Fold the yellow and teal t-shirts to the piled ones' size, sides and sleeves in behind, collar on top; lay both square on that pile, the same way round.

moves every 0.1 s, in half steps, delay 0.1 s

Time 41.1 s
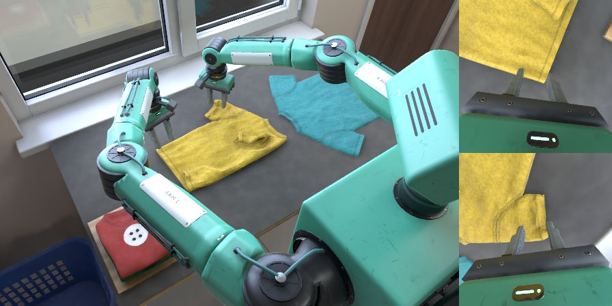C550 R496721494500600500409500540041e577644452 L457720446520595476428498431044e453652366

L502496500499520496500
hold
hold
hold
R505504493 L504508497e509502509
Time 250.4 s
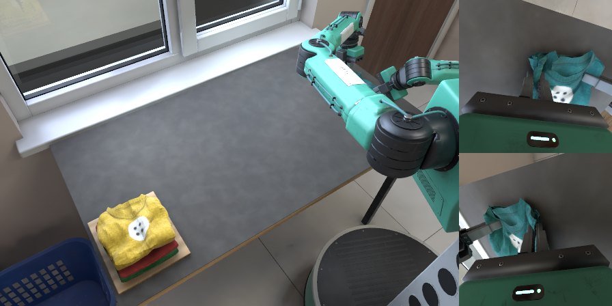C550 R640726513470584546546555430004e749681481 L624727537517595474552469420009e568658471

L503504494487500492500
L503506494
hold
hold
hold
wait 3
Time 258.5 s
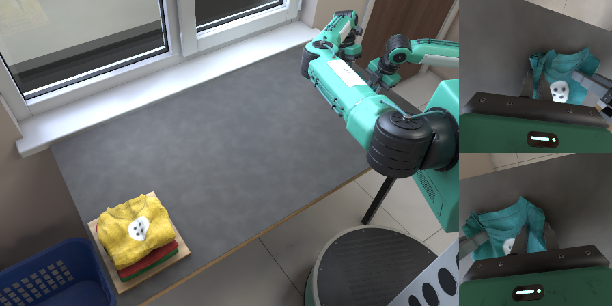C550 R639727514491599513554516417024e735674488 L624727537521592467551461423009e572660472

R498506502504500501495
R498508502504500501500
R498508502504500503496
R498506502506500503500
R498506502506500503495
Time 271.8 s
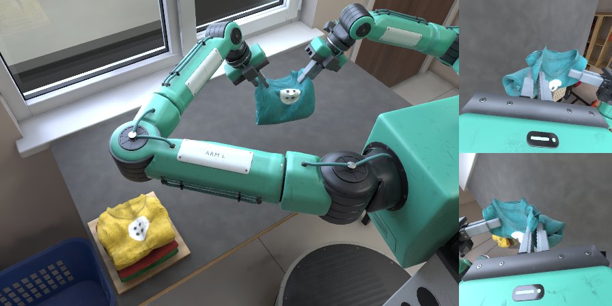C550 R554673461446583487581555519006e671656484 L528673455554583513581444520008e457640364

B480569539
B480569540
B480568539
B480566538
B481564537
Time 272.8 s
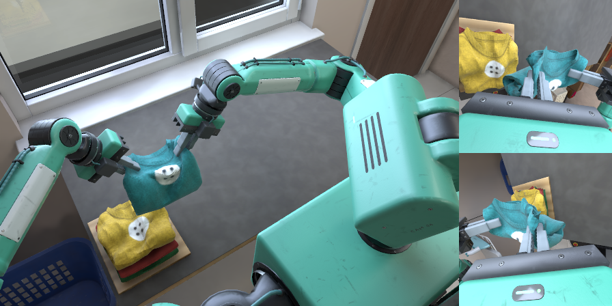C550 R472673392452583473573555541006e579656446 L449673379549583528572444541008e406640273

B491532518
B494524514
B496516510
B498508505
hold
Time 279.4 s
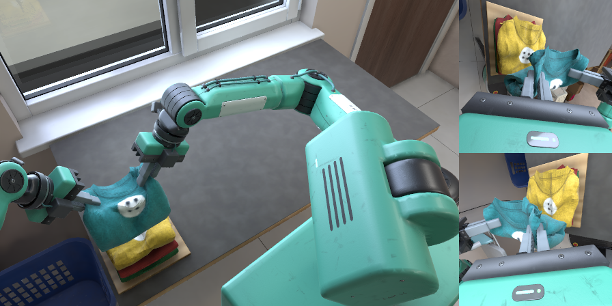C550 R456673373453583470570555545006e559656433 L434673359547583531569444545008e397640250

R511518491503498506500 L511520489504500501500
R512524486503498506500 L512524486504500501500
R512524486503500506500 L512522486506500501500
R513522488505500505500 L512522486506500501500
R513522488 L512522486506500501500
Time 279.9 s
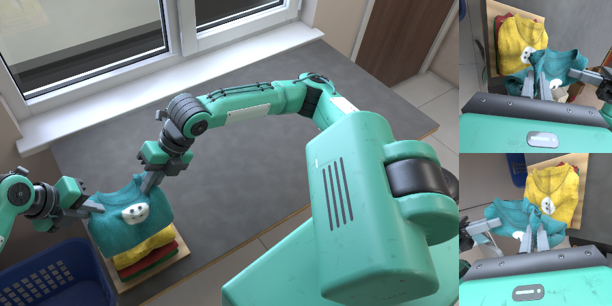C550 R458678371451582471568557547006e561659434 L436678356546582534570443543008e398642246

R512524486504500503500 L512522486504500501500
R512524486505500505500 L513524488504500501500
R513522488503500506500 L513522488506500501500
R513520490503500506500 L511522489506500503500
R506516499 L504516499506500501500
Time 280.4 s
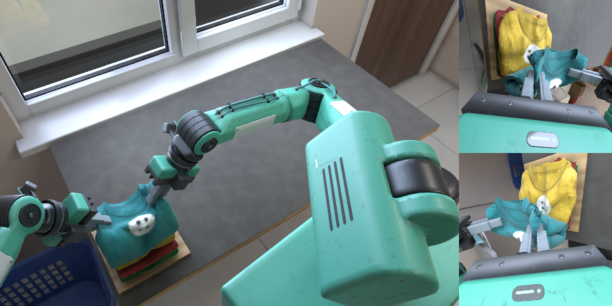C550 R461684368447581474565558549006e563663434 L438685353545581538571442540008e399644240

R497510510503498504500 L497510510504500501500
R492508515503498506500 L492508515504500501500
R492508517503500506500 L492508515504500501500
R492506515504500503500 L492506515506500501500
R492506515505500505500 L492504515506500501500
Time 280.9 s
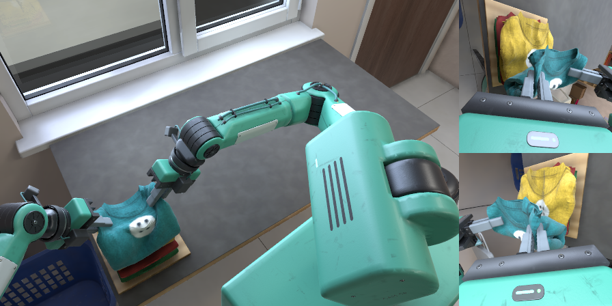C550 R459688370444579476562560550006e566666434 L437689355544580542572441537008e399646240

R492506515503500506500 L492506515506500499500
R494508517501500504500 L492508515504500499500
R494508515501500504500 L494508515502500500500
R494510513499500504500 L494508513502500498500
R495510511496498503500 L495510511501500496500
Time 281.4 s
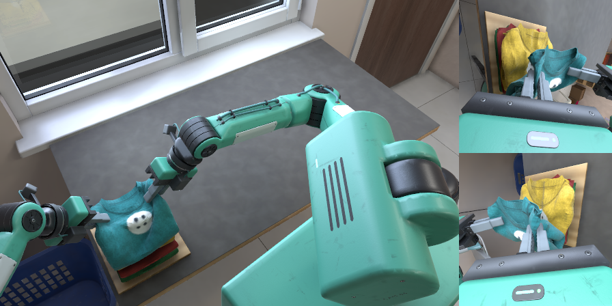C550 R457691374441577477560561552006e567668434 L434691360544578545572439534008e399648242

R495510511 L493510511499500496500
R495510511496500503500 L494510513499500496500e496500519
R495510511496500503500e506506499 L496510513
R496510513496500503500e506502499 L495510511501500496500
R496508513496500503500 L495510509
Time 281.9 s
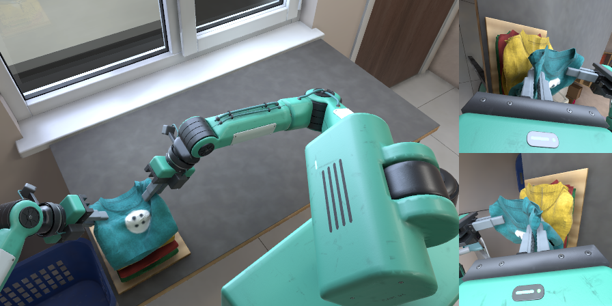C550 R455694377440576474559564550006e569671433 L432695363547576545569437534008e398648245

R499508506 L497506506500500498500
hold
R502498500
hold
hold
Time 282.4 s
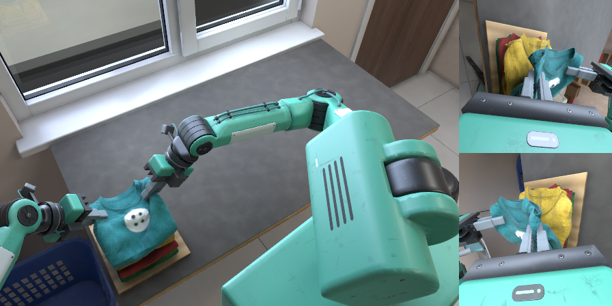C550 R454695379439575473558565549006e570671433 L431696364549575545568435534008e398649246

hold
hold
R502498498
hold
R502498500
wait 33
R502500500 L502500500
R500504502498498500500 L500506502500500498500
R499510506494498501500 L499510506499502494500
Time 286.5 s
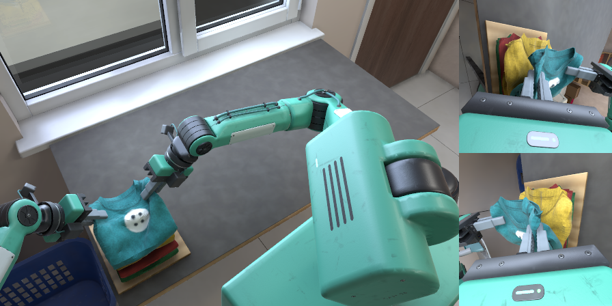C550 R453696379439575473558565549006e569672433 L431696364549575545568435534008e398649246

R497512508492500503500 L497512508499502492500
R497514508494500503500 L497512508497500494500
R497514506494500503500 L497512506497500494500
R499512506494500501500 L499514506499500494500
R499512508494500501500 L497514506499500494500
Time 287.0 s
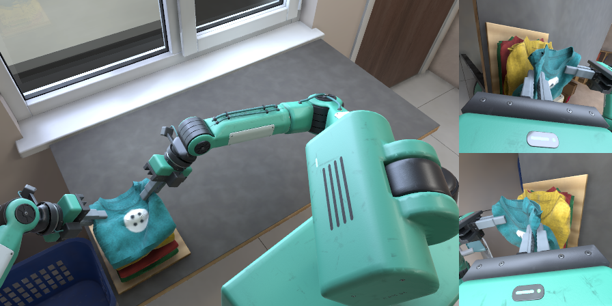C550 R452699381438572469557568545006e571675432 L430700366554573543565432534008e398651249

R497512506492500503500 L497512506499500494500
R499514504492498503500 L499512506499500494500
R500512502492498501500 L501512504497500492500
R500510502494500501500 L500510502497500492500
R500510502492500501500 L500510502497500494500
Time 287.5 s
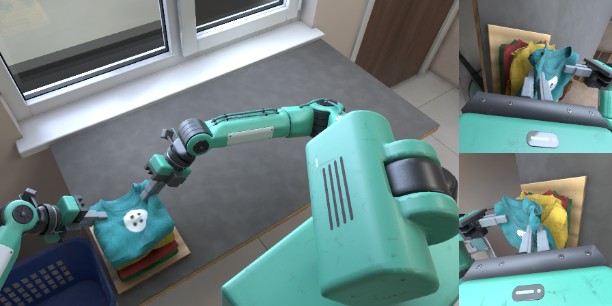C550 R451703383438569463556572541006e573679431 L429704368558570542560428535008e398654252

R502512502492500501500 L502510502497500494500
R502510502494500501500 L500510502497500492500
R502504502496500501500 L500506500
hold
R502498500
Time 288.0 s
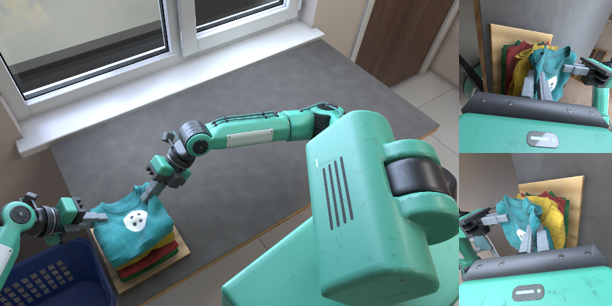C550 R451706383438567459556574537006e574682430 L429707369562567540556426537008e398656253

hold
hold
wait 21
R504496499500500500532 L502496500500500500530
L502494500
R504494501 L500494498
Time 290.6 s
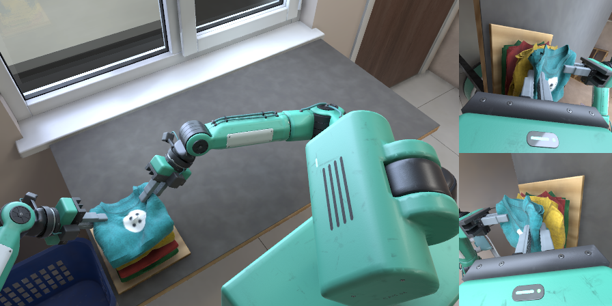C550 R451706383438567459556574537027e574682430 L428707369562567540556426537018e398656253

R504494501 L500494498
R504494501 L500494498
R504494501 L500494498
R508494503 L495494495
R515496506 L491494491500500502500
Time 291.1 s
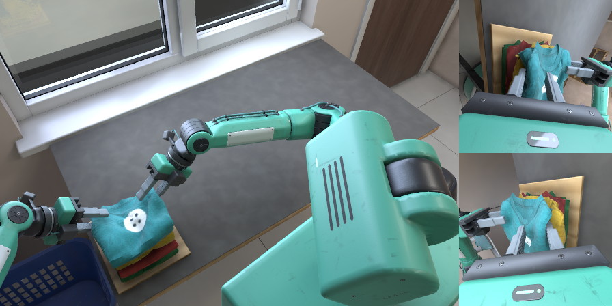C550 R451705384438567459556574537038e574681431 L428706368562567540556426537038e398656253

R517498508 L489496489
R517498508500500498500 L489496491498500502500
R517498508502500498500 L489498491
R517496510 L489498491
R517496510 L489496489
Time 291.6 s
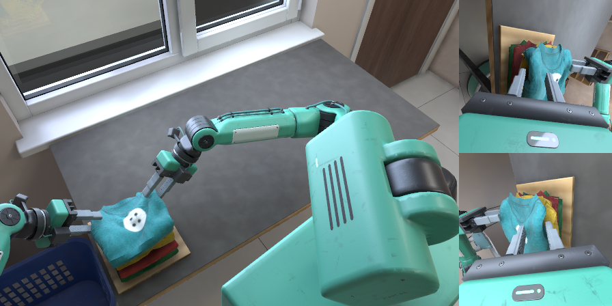C550 R455705386439568460557573537038e578681432 L424705366561568540557427537038e398655251

R517498508 L489496489498500502500
R517498508500500498500 L487496490
R517496508 L487496492
R515496510502500500500e511490507 L487496492
R517496508 L489498489500500502500
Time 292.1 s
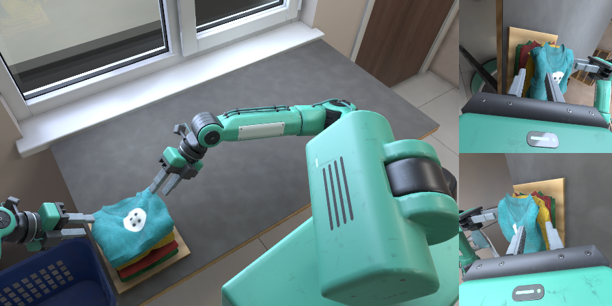C550 R459704389439569460558573537038e582680432 L420705363561569540557427538038e398655249

R517496508 L489496489
R517494508502500498512 L491494491498500502512
R515486506503500494500 L493486491497500504500
R512476500505500491500 L497476490495500509500
R512472498507500489500 L499470490493500511500
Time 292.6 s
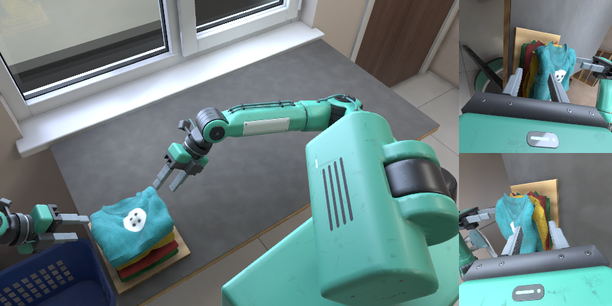C550 R463702391441571462560570539050e585677434 L417703361559571539559430539050e398654247

R512472498507500489500 L499470492493500511500
R510472499507500489500 L499472492493500511500
R510474499507498491500 L499472492493500511500e497476506
R508482499 L501482494e498482502
R506492499500500498500 Le499494506
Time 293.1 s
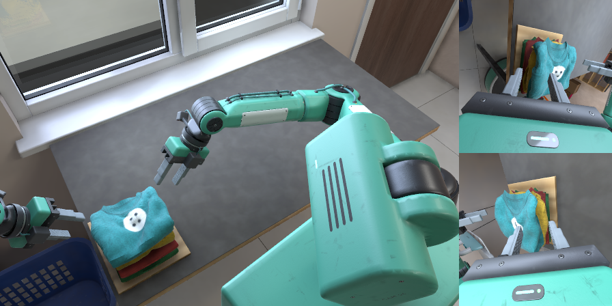C550 R465695390448579466565562543050e581670436 L416696358551579534566438543050e398649246

hold
L502498500
hold
R502498500
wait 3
R505486493505500495525 L507486495495500507525
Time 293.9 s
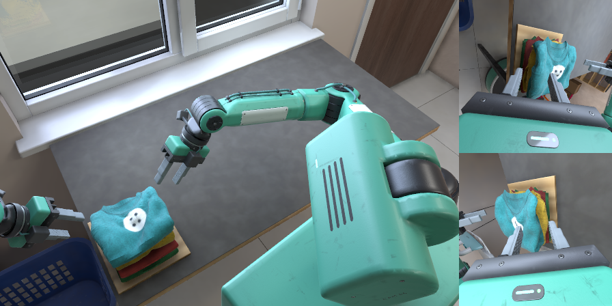C550 R465695391449579466566562543050e581669436 L416696358551579534566438543050e398648246

R506474485509500489500 L515474490491500511500
R506468481508500487500 L517466488492500513500
R506470481508500487500 L517468488492500513500
R506470483508500487500 L517470490492500513500
R506470483508500487500 L517470490492500513500
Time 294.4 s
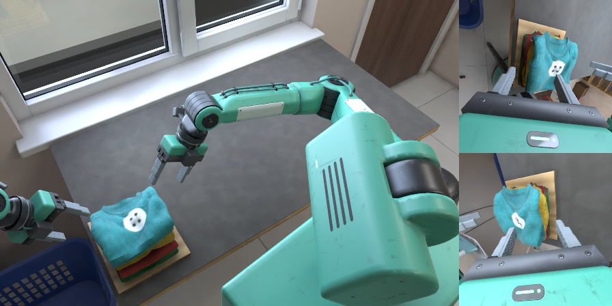C550 R466690387456585471571553547075e575663437 L418690356544585529571447547075e398645246

R506470483508500487500 L517470490492500513500
R506470481508500487500 L517470490492500513500
R506470481508500487500 L517470488492500513500
R506470481508500487500 L517468488492500513500
R506470483508500487500e465460493 L517470490492500513500
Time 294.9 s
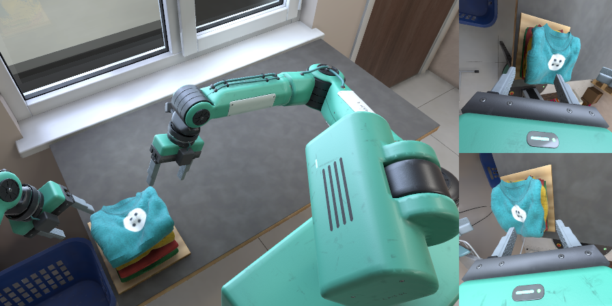C550 R467682383467592478577540550075e565653436 L422683353533592522577460551075e397640248

R506470483508500487500e467458492 L517470490492502513500
R506470483508500487500 L519470489490502513500
R506472483508500487500 L517472490492500513500
R505482489 L511480494495500509500
L506492497
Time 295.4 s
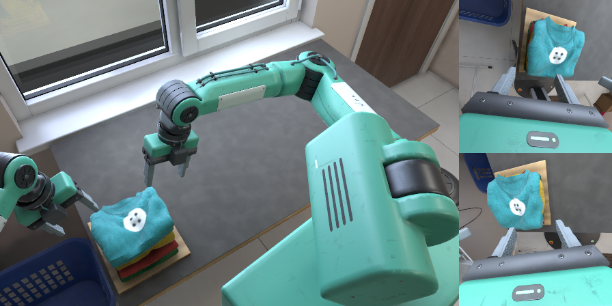C550 R468675378478597486581526553075e556642434 L426675350521597514581475553075e397636252

hold
hold
hold
hold
R500504498502484502503 L504504501502514502503
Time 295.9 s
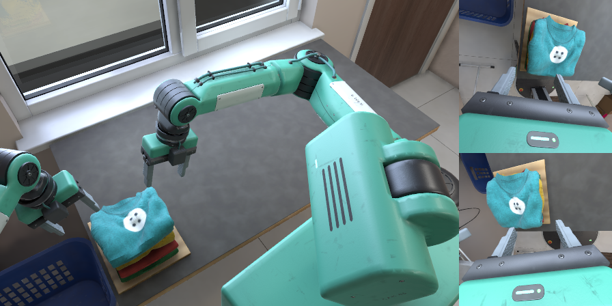C550 R468674378479597487581525553075e556642433 L426674350520597513581476553075e397635252

R496510499506470503500 L507510505505528505500
R494512499508466503500 L509512507507534505500
R496512497508466503500 L509512507507534505500
R496512497507466505500 L507512505507534505500
R496514499507466505500 L507512505507534505500e499502510
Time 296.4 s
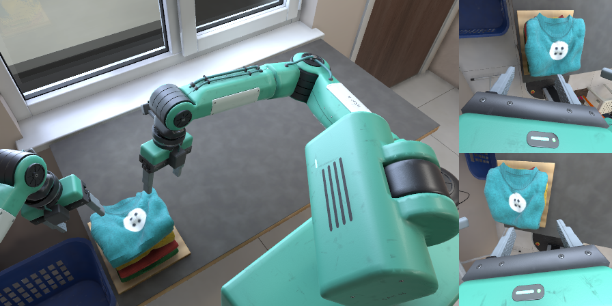C550 R466677377481597487564522574078e554643433 L428678352520597513593477529078e397637254

R494514499507468505500 L509512507507534505500e500498512
R494512497507468505500 L509512507507534507500e500502512
R496512497508466503500e489500495 L509512507507534507500
R496512497508466503500 L507512507507532505500
R494510497507466505500 L507510505507532505500
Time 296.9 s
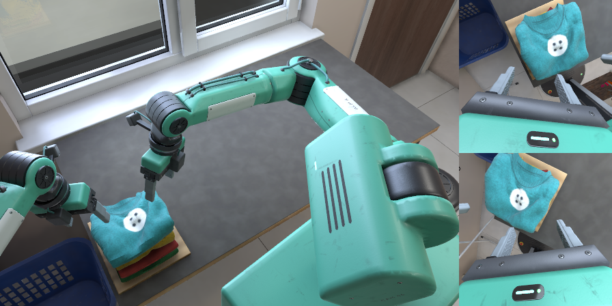C550 R464681377481597488536519591078e552645432 L429681354519597512598481497078e396637256

R494512499507466505500 L509512505507534505500
R494512499506466503500 L509512507507534505500
R496512499506466503500 L507512507507534505500
R496514497507466505500 L507512507507534505500
R496514497507468505500 L509512507507534505500
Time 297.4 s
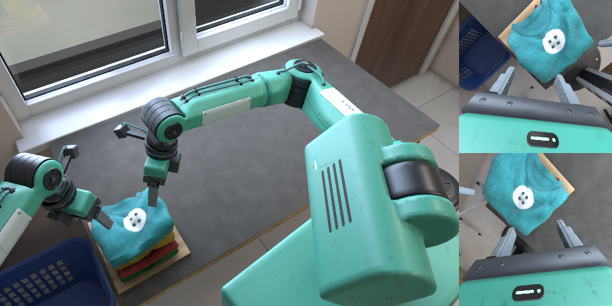C550 R462685376482598487505514599078e550647431 L430685355519597512593487465078e396640258

R494512497506468503500 L509512507505534505500
R494512499506466503500 L509512505505534505500
R494512499509466505500 L507512505507532505500
R496512497509466505500 L509512507507532505500
R496510497506466503500e491498495 L509512507507534505500
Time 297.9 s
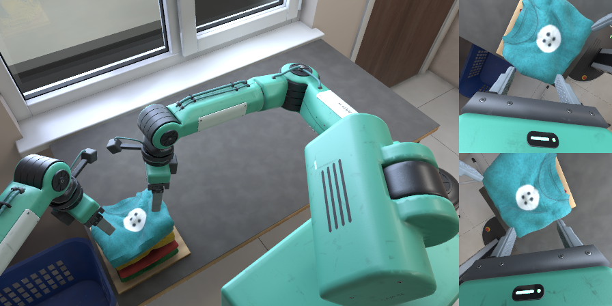C550 R460689376482598488473507596078e548649430 L432689357518598512578493437078e396642261

R494512499506466503500 L507512507505534505500
R494512499507466505500 L507512505505534505500
R496516497506470503500 L509516505505532505500
R498522498504482501500 L506522503504520503500
R502532498 L504532499
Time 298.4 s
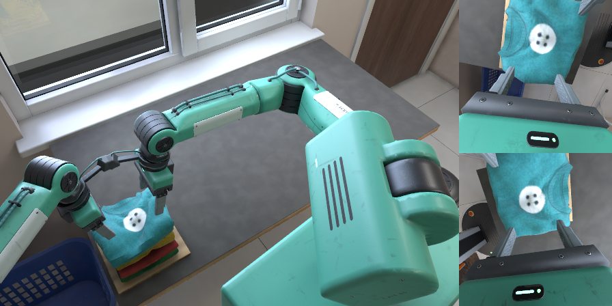C550 R458693375483598489446500584078e547649429 L433693359517598511555500417078e396644263

R504538499 L502536500
R504536499500500500510 L502536500500498500510
R502528500 L502528500
R502520498 L502520498
R504516497 L504516497e501500504
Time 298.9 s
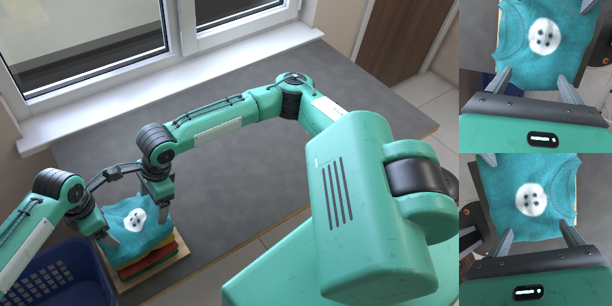C550 R458702375483598489445500584088e547654428 L433702359518598512555500416088e396648263

R506516497 L503516496
R504516497 L504514497
R504516497500500502510 L504516497500500500510
R504514497 L504516497
R504512497 L504514497
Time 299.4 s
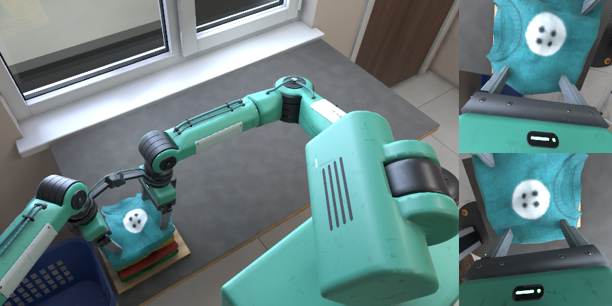C550 R458707374483598489445500584098e547657428 L434707358518598512555500416098e396648263

R504512497 L504512497
R504514497 L504512497
R504514497 L504512497
R502512498 L502512498
R502508498 L502508498
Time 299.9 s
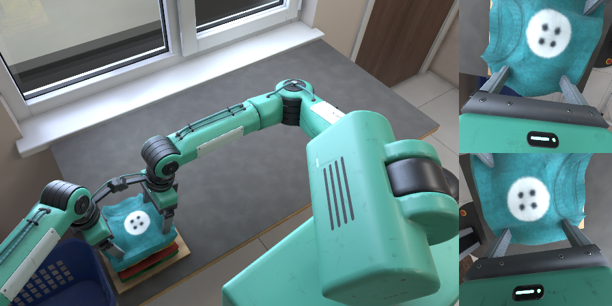C550 R459710374482598489445500584098e548660428 L434711358518598512555500416098e396650262

hold
hold
hold
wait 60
R500504500 L500504500
R500508500 L500508500
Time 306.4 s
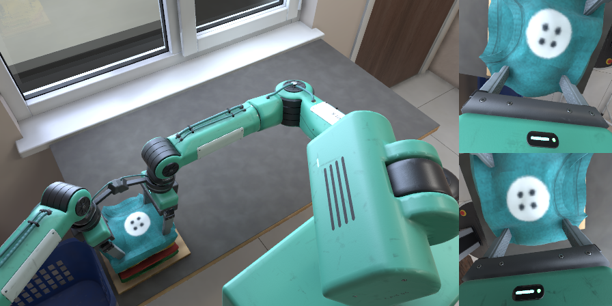C550 R459711374483598489445500584098e548660428 L434712358518598512555500416098e396651262

R502510498 L502510500
R502510498 L502508500
hold
L500502500
hold
